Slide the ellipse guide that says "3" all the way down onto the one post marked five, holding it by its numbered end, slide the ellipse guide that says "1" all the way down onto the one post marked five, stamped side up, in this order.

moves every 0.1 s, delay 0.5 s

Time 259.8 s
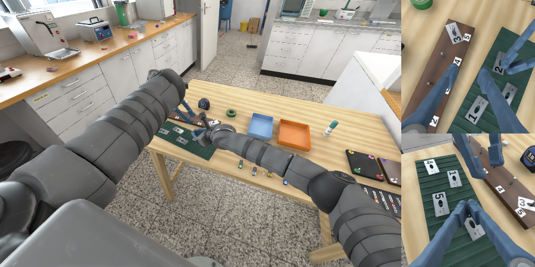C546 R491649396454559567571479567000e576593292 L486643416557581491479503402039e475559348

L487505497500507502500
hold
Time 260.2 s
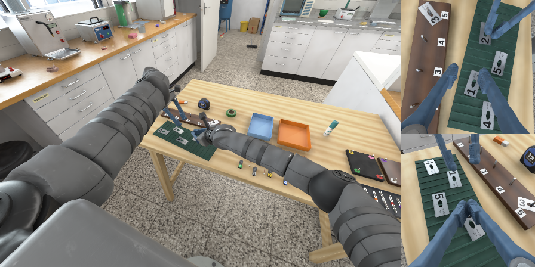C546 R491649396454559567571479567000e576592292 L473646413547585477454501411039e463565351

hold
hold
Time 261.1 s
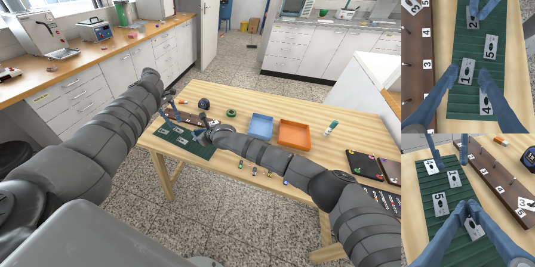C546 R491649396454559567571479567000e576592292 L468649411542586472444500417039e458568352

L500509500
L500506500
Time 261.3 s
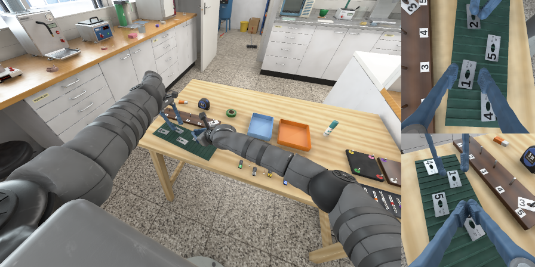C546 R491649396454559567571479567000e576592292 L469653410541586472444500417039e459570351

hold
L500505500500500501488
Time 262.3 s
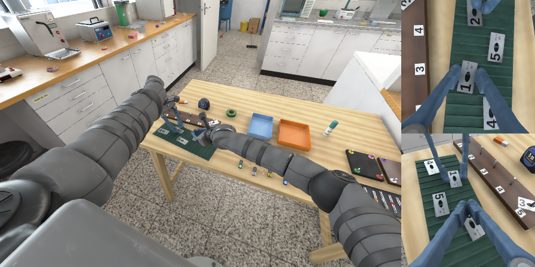C546 R491649396454559567571479567000e576592292 L470657410541587472443500418028e458574351

L512493493498496497500
L517496491497495496500
L519498490497495496500
L514499492498496497500
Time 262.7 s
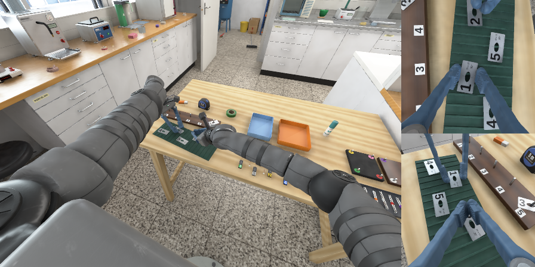C546 R491649396454559567571479567000e576592292 L470657410541587472443500418028e459574351

hold
hold
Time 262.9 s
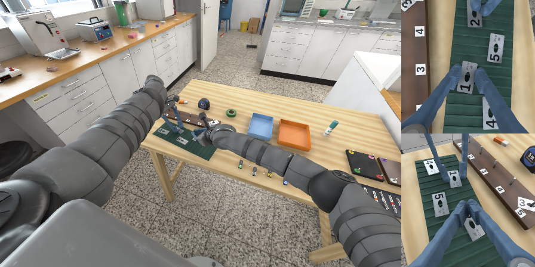C546 R491649396454559567571479567000e576592292 L470656410542586472444500417025e461573351

hold
L499500501500500500513
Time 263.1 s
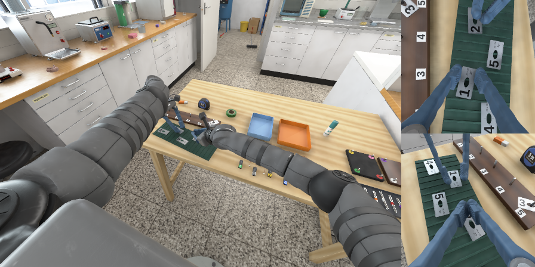C546 R491649396454559567571479567000e576592292 L473655408545585472446500416025e464571350

L492500505501500503500
L485499510503500505500
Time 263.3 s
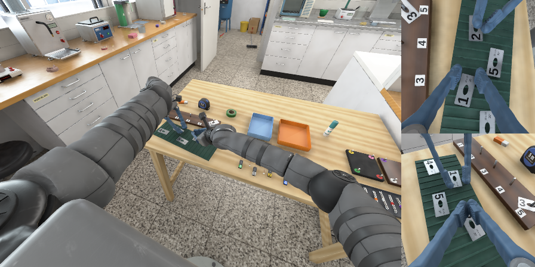C546 R491649396454559567571479567000e576592292 L476655407547584472449500414025e467570350

L479499515504500507500
L477499516505500508500
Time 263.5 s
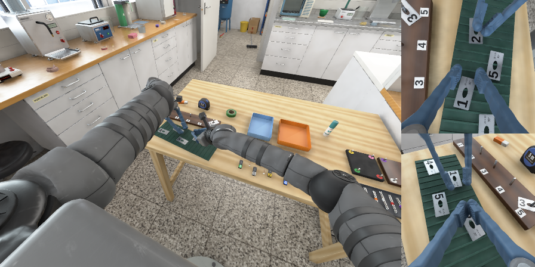C546 R491649396454559567571479567000e576592292 L477655406548583472450500414025e468570350

L479502514504500507500
L484504510503500505500
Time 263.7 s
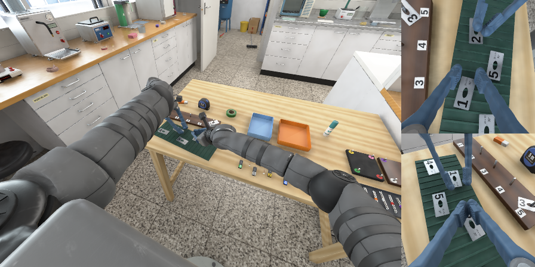C546 R491649396454559567571479567000e576592292 L476655406548583472450500414025e468570350

L491507506
L496508502
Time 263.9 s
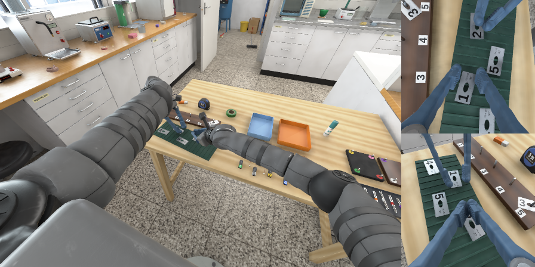C546 R491649396454559567571479567000e576592292 L474655408545585474450500414036e467570350

L502507497499500499500
L507504491498500497500
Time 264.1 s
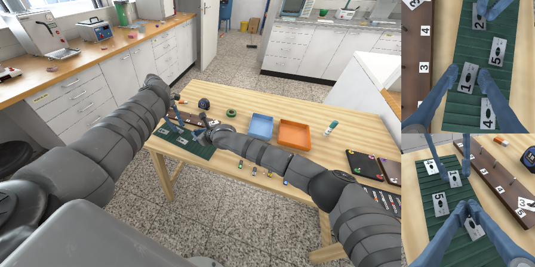C546 R491649396454559567571479567000e576592292 L470655411541588476449500414038e465570350

L511502487497500495500
L514502484497500494500
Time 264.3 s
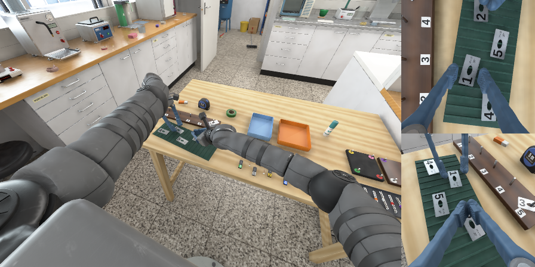C546 R491649396454559567571479567000e576592292 L467656412538590477449500414038e463571350

L513502484497500495500
L512502486497500495500
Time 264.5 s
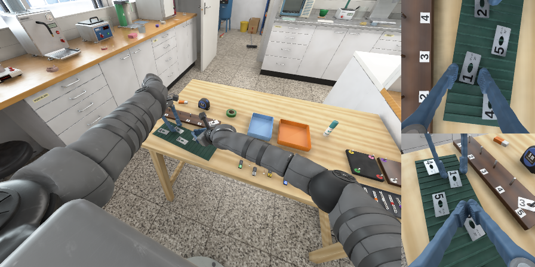C546 R491649396454559567571479567000e576592292 L467657413538590477449500414038e462572351

L509502490
L505502494
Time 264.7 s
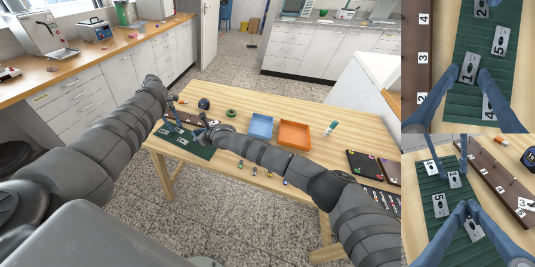C546 R491649396454559567571479567000e576592292 L467657412540589477449500414038e462572350

hold
hold
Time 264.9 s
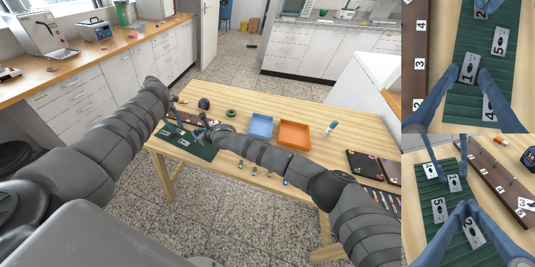C546 R491649396454559567571479567000e576592292 L469657409543587475449500414038e464572350

hold
R494503505502500501500e492499502
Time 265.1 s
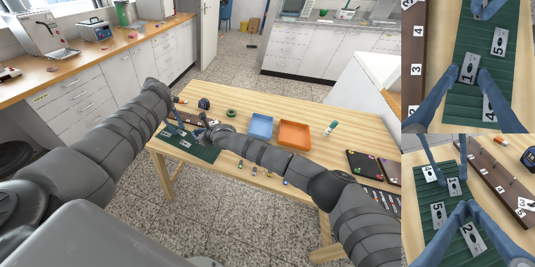C546 R491649396454559567571479567000e576592292 L471657407545586474450500414038e466571350

R487507510504500503500e484499504
R480511515506500504500e473501505
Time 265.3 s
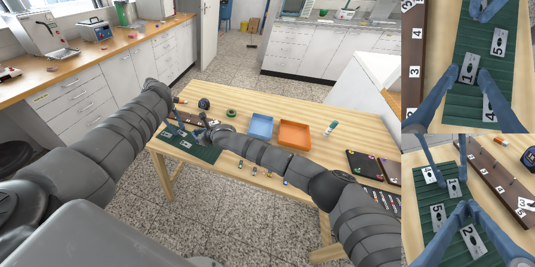C546 R491649396454559567571479567000e576592292 L472657406545585473449500414038e466571350

R478512517507500505500e468503504
R480512515506500504500
R484510512505500503500
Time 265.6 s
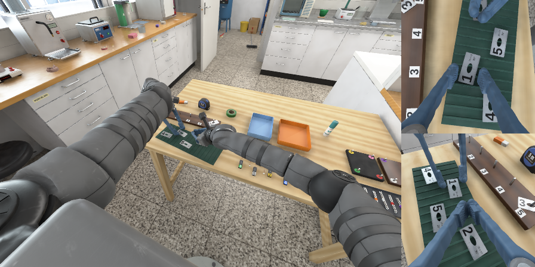C546 R491649396454559567571479567000e576592292 L472657406545585473449500414038e467571350

R490509508
R494508505e485500501
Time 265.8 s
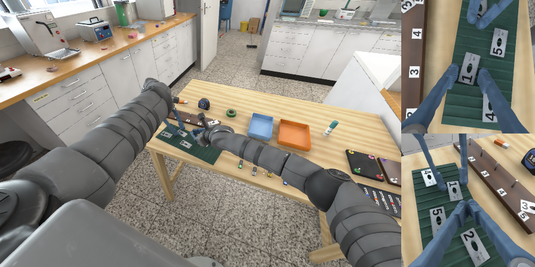C546 R489650398453556568572479567000e574592293 L472657406545585473449500414038e467571350

R495506503e489496502
R495502503e490494503
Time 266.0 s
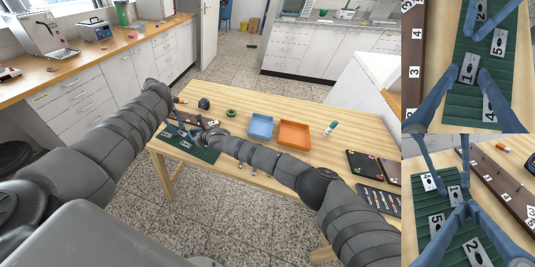C546 R485652401452552570572478566000e569592294 L472657406545585473450500414038e467571350

R494500503e490493503
R494499504
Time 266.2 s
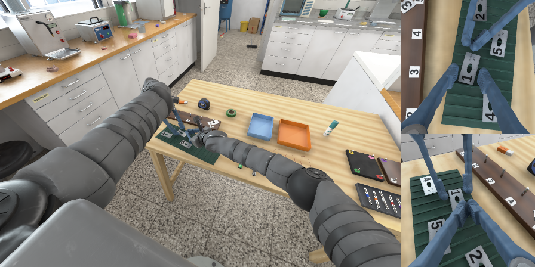C546 R482654403451550571572478565000e564593294 L472657406545585473450500414038e467571350

R493500504
R493501504
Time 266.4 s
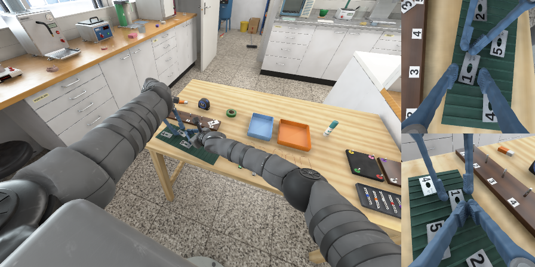C546 R481655403451549572573478565000e561594294 L472657406545585473450500414038e467571350

R493502503
R493503503
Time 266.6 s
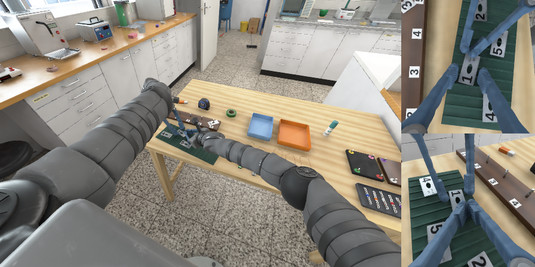C546 R481655404451549572573478565000e559593294 L472657406545585473450500414038e467571350

R494504504500500500500
R495504504
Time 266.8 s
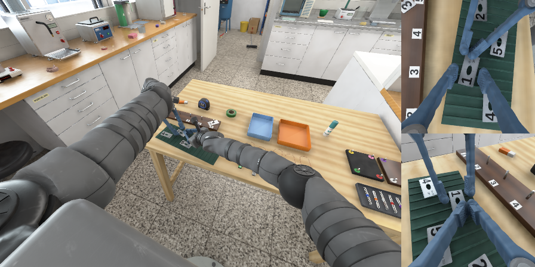C546 R480655404451549572573478565000e558591295 L471657406545585474450500414038e467571350

hold
R498504501
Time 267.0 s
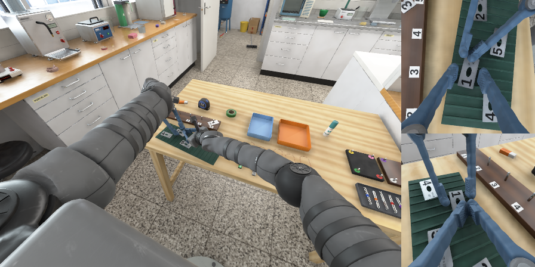C546 R479655405450549572573478565000e556590296 L472657406545585474450500414038e467571350

hold
hold
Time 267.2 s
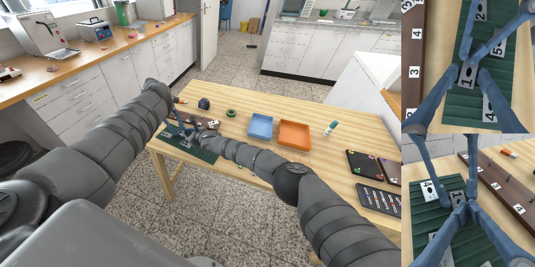C546 R478655406451549572573478565000e554590296 L471657406545585474450500414038e467571350

L500501500499503500500
L498500502498506500500
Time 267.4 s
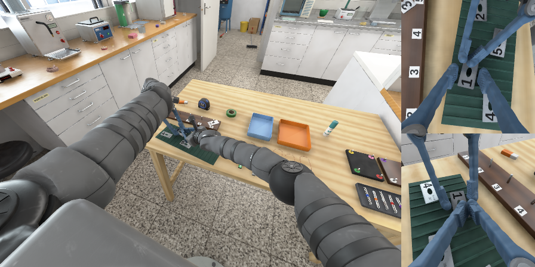C546 R477655406450549572572478565000e552589296 L472657406545585474450500414038e467571350

L496498504498508500500
L495498504499507501500
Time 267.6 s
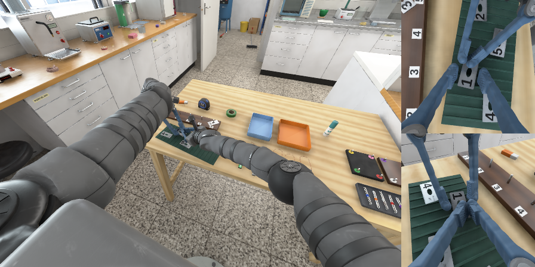C546 R477655406450549572572478565000e551588296 L472657406545585474450500414038e467571350

L496498503499505501500
hold
hold
